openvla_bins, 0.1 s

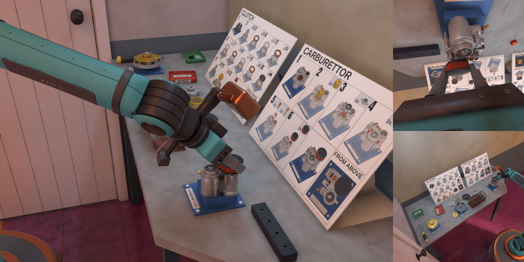R 76 64 823, 61 47 63, -46 -44 77, 50. Camera 581, 0 -87 -50

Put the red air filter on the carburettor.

128 128 128 128 128 128 149
